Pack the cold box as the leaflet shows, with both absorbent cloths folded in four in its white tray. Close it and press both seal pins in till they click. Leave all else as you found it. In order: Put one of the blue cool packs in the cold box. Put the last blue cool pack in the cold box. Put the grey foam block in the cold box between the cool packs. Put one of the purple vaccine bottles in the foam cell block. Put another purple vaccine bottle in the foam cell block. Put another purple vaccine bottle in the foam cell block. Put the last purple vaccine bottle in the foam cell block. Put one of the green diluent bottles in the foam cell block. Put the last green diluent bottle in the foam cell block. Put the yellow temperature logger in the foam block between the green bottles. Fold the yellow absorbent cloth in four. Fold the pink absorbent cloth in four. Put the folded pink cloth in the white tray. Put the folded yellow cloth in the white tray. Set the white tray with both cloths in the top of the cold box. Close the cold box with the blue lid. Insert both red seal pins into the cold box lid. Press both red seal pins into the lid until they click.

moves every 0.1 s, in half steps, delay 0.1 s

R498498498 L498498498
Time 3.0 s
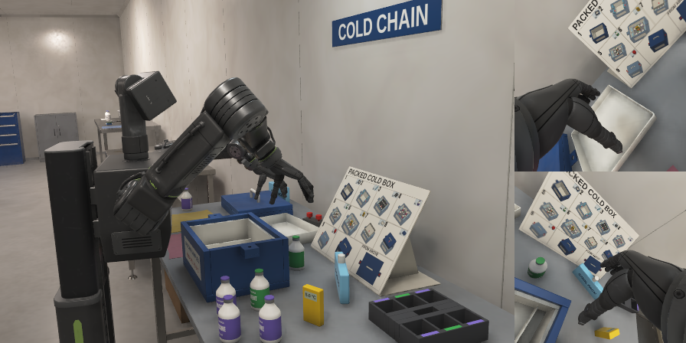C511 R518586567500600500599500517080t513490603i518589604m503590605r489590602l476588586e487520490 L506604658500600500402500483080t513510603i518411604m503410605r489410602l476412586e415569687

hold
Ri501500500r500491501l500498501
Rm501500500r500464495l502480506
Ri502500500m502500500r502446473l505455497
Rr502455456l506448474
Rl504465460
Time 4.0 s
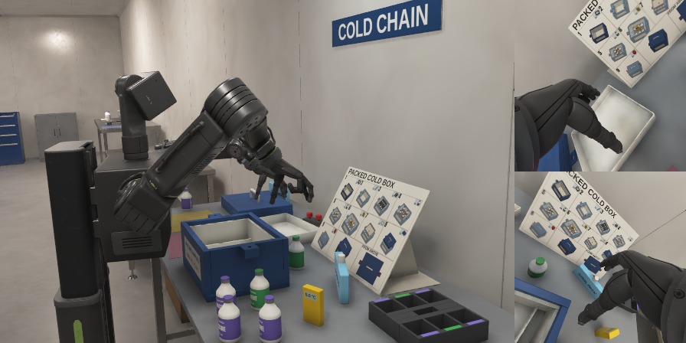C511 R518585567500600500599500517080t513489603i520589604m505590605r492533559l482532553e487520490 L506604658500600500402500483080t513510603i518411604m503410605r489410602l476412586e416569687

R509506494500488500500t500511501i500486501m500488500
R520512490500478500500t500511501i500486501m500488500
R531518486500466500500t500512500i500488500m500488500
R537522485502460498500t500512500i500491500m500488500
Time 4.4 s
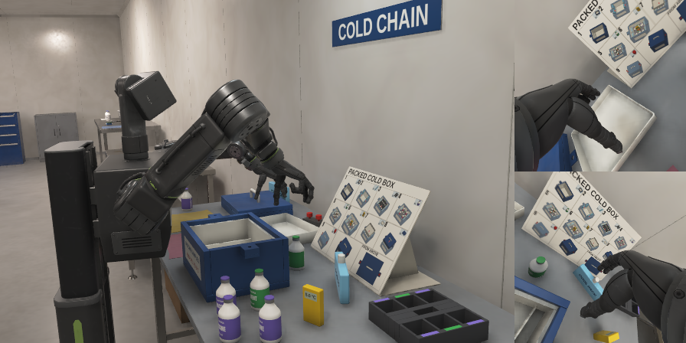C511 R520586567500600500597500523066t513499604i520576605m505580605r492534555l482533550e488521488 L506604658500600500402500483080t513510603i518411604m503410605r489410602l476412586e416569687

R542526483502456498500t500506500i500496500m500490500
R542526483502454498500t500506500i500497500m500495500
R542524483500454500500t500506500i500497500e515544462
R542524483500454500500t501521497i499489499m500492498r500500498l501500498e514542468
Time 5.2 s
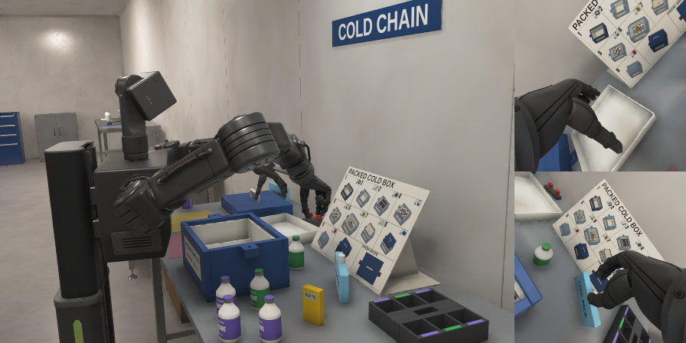C511 R534595562499600499574501568036t513516604i519564605m505565605r492533555l482533550e494536476 L506604658500600500402500483080t513510603i518411604m503410605r489410602l476412586e415569687

R544526484500454498500e520552490
R542524483500454498500i500501500e522554494
R544526484500454498500e523558498
R539528485502454498500e524558504
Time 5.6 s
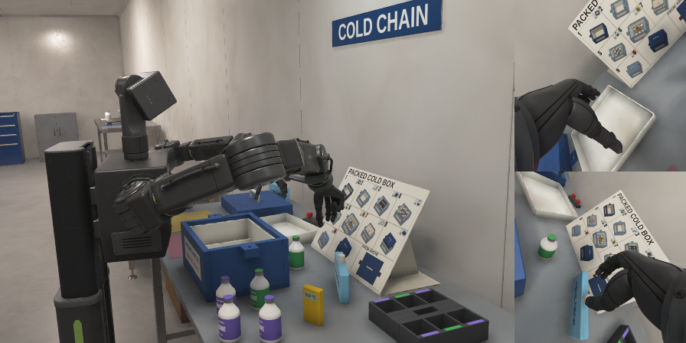C511 R541599560500600499553501585041t513512604i520566606m505567605r492534555l482533550e497545473 L506604658500600500402500483080t513510603i518411604m503410605r489410602l476412586e415569687

R537532489502454500500
R529540495502452500500
R522548502500452498500
R513548505500458498500
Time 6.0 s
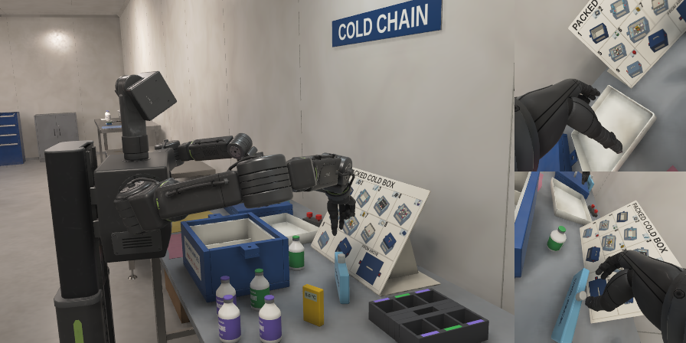C511 R548605558499600500529500596042t513512604i520567606m505567605r492534555l482533550e501554474 L506604658500600500402500483080t513510603i518411604m503410605r489410602l476412586e415569687

R509540506500466498500
R504528503500478498500
hold
hold
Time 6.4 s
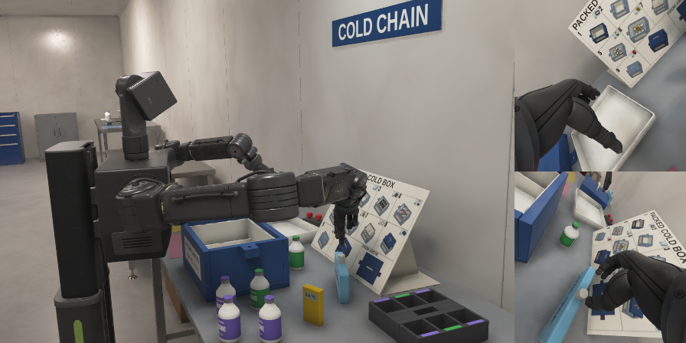C511 R550612559500600500508500600042t513512604i520567606m505567605r492534555l482533550e504562478 L506604658500600500402500483080t513510603i518411604m503410605r489410602l476412586e415569687

R498500498500498500500
hold
hold
hold
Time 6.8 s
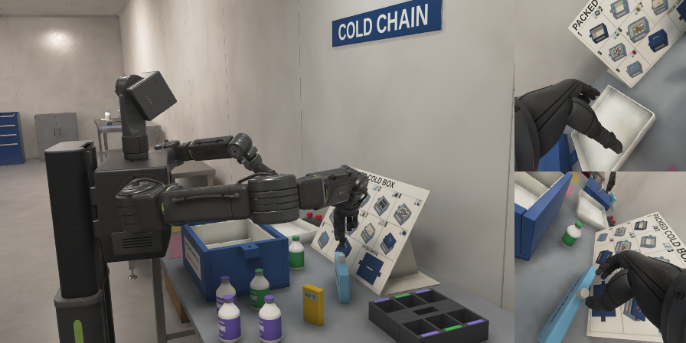C511 R550613559500600500506500600042t513512604i520567606m505567605r492534555l482533550e504563479 L506604658500600500402500483080t513510603i518411604m503410605r489410602l476412586e415569687

hold
hold
R498496498
R499496496
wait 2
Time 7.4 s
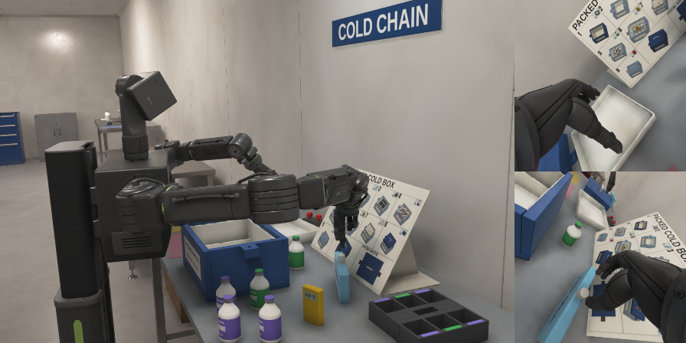C511 R550612559500600500506500600042t513512604i520567606m505567605r492534555l482533550e504563479 L506604658500600500402500483080t513510603i518411604m503410605r489410602l476412586e415569687

hold
R496504497
R497510495
R498518491500502500500
R498526489
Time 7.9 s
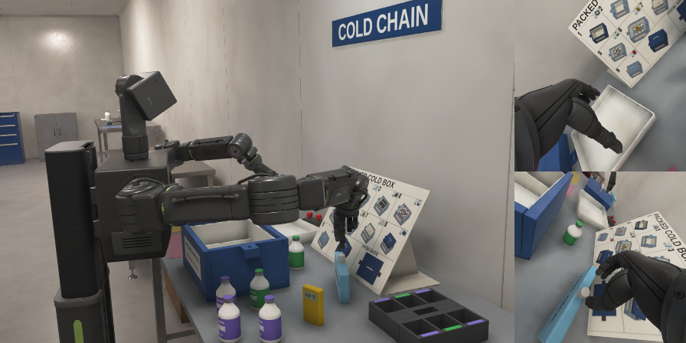C511 R550614559500600500506500600042t513512604i520567606m505567605r492534555l482533550e504563478 L506604658500600500402500483080t513510603i518411604m503410605r489410602l476412586e415569687

R498530489
R497532493e502512500
R499532496e502510502
R498532498
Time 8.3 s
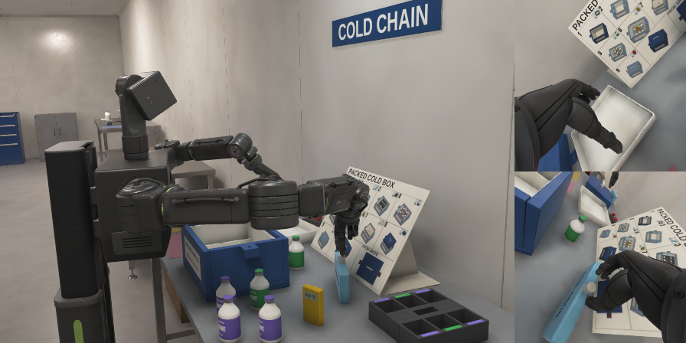C511 R550618558500600500507500600042t513512604i520567606m505567605r492534555l482533550e504565477 L506604658500600500402500483080t513510603i518411604m503410605r489410602l476412586e415569687

R498528498
R498520500
R498512498
hold
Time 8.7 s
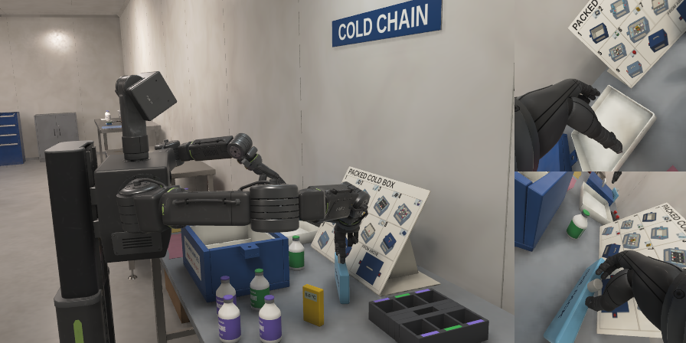C511 R550623558500600500507500600042t513512604i520567606m505567605r492534555l482533550e504567478 L506604658500600500402500483080t513510603i518411604m503410605r489410602l476412586e415569687

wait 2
Rt500503500i500497500m500497500
Rt500505500i500495500m500495500
Rt500505500i500495500m500495500
Rt500504500i500495500m500495500
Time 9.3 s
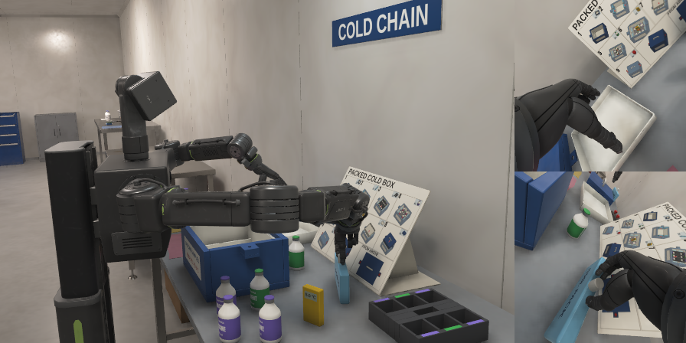C511 R550623557500600500507500600038t513514604i520564606m505564605r492534555l482533550e504567478 L506604658500600500402500483080t513510603i518411604m503410605r489410602l476412586e415569687

Rt500504500i500494500m500495500
Rt500504500i500494500m500495500
Rt500504500i500494500m500495500
Rt500504500i500494500m500495500
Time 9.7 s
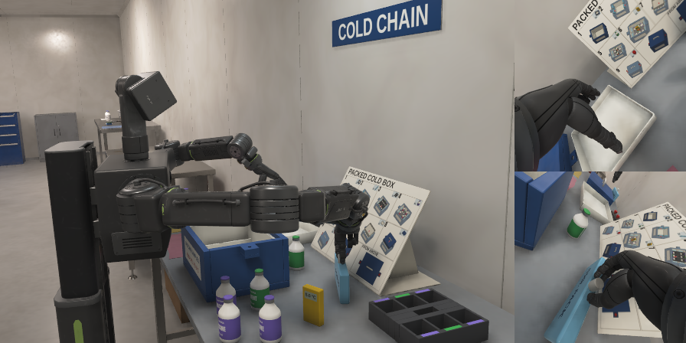C511 R550623557500600500507500600026t513519604i520558606m505558605r492534555l482533550e504567478 L506604658500600500402500483080t513510603i518411604m503410605r489410602l476412586e415569687

Rt500504500i500494500m500495500
Rt500504500i500499500m500495500
Rt500504500m500495500
Rt500504500m500494500
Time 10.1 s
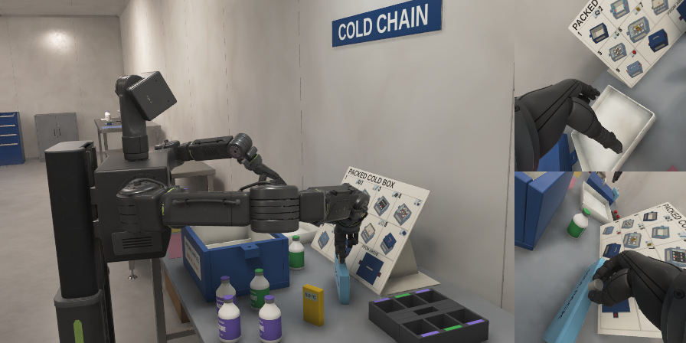C511 R550623558500600500507500600017t513523604i520553606m505553606r492534555l482533550e504567478 L506604658500600500402500483080t513510603i518411604m503410605r489410602l476412586e415569687

Rt500505499i500495499m500497499
Rt501516495i499489497m500492496r500500498l500500498
Rt502526489i498484494m499487492
Ri498487495r500500497l501500498
Rt502519493i498490497m499490495l501501498
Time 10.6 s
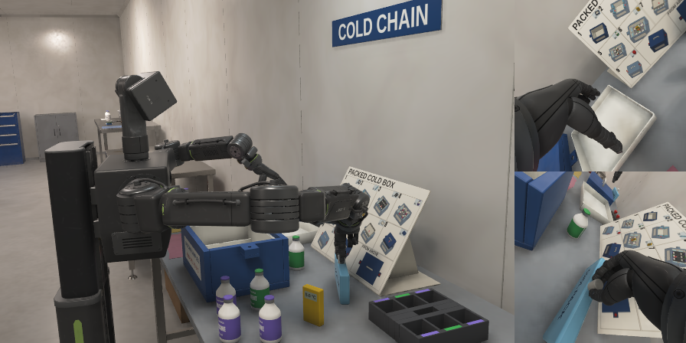C511 R550623558500600500507500600012t513526604i521551605m505550605r492534554l482533548e504567478 L506604658500600500402500483080t513510603i518411604m503410605r489410602l476412586e415569687

Rr500500498
Ri497490496r500500498l500500498
Rr500500498l500500498
hold
Rr500500498l500500498
hold
R498496500
R498492500t501519493r500501498l500501499
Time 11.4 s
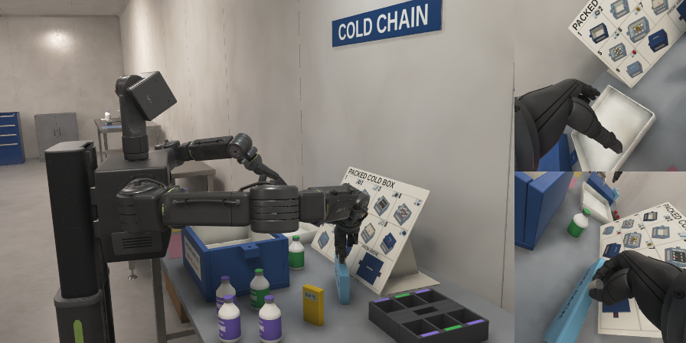C511 R550623558500600500507500600012t513526604i519551605m504550605r492534549l482533544e504567478 L506604658500600500402500483080t513510603i518411604m503410605r489410602l476412586e415569687

R498484500
R498476498t501520492i499489496
R496470497t502523490i498487495m500489494r500501499l500501499
R496468497t502525489i498486495m500488494
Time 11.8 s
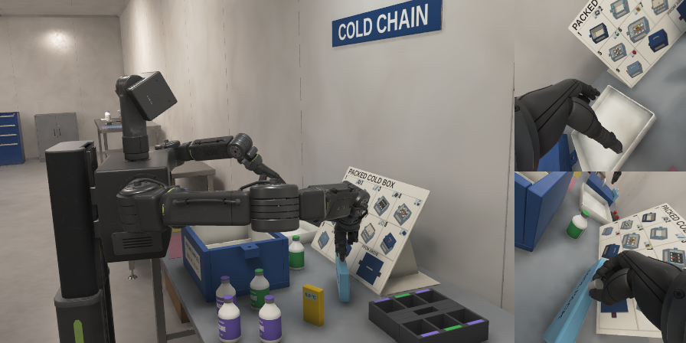C511 R550621558500600500507500600012t513526604i520551605m504550605r492535548l482534543e504567478 L506604658500600500402500483080t513510603i518411604m503410605r489410602l476412586e415569687

R496460499t503526488i497486494m500487493
R494450501r499501499
R492436500i497485494e498470502
R487424502e496462501
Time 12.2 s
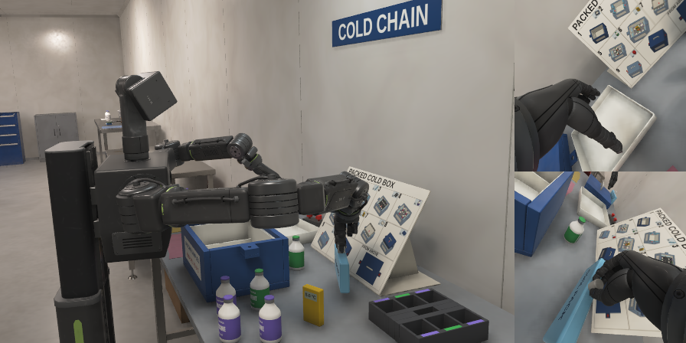C511 R550615558500600500507500600011t513527604i519551605m504550605r491536547l482535543e504564477 L506604658500600500402500483080t513510603i518411604m503410605r489410602l476412586e415569687

R486416501e494458501
R486412501e492460500
R486412501e493464503
R485412503e493464505
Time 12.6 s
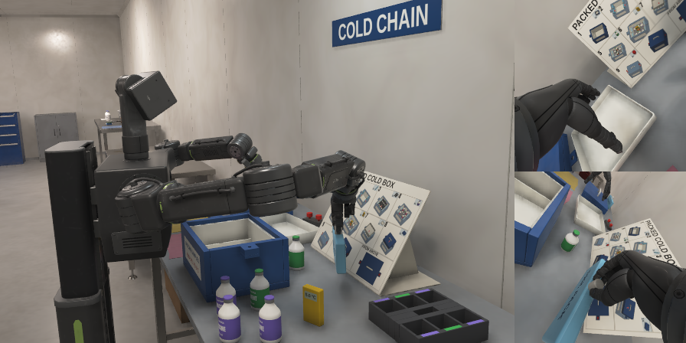C511 R548602558500600500507500600011t513527604i519551605m504550605r491536547l481535543e503558477 L506604658500600500402500483080t513510603i518411604m503410605r489410602l476412586e415569687

R485412503e493462507
R486412501e492462509
R486420501e494466509
R487434502e494472509
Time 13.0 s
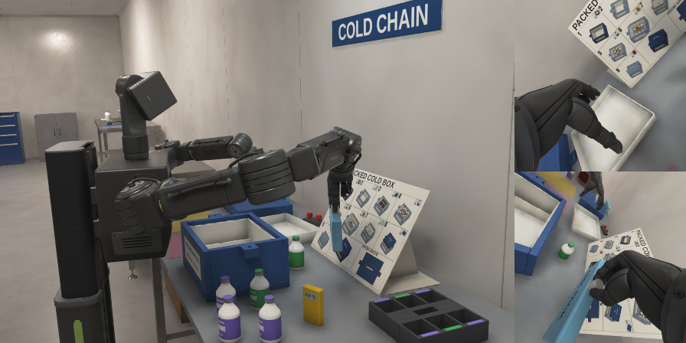C511 R546588559500600500507500600011t513527604i519551605m504550605r491536547l481535543e501551477 L506604658500600500402500483080t513510603i518411604m503410605r489410602l476412586e415569687

R490454500
R494474499t502525489
hold
hold
